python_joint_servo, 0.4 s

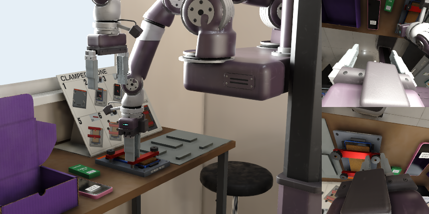R joints -44 65 24 69 0 21 -156, 371 117 52, 0 0 -100, -35 94 0, 30. L joints 18 -6 41 117 0 28 -18, 310 270 303, 0 0 -100, 0 -100 0, 94. Torso joints 862. Base. Camera -544 1087 497, 62 -75 -22, -77 -64 0
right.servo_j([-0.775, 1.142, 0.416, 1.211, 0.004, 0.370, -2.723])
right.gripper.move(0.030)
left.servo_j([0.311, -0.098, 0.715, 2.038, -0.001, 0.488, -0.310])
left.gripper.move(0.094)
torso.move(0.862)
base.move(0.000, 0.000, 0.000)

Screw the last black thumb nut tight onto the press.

right.servo_j([-0.776, 1.141, 0.422, 1.209, 0.003, 0.368, -2.043])
right.gripper.move(0.017)
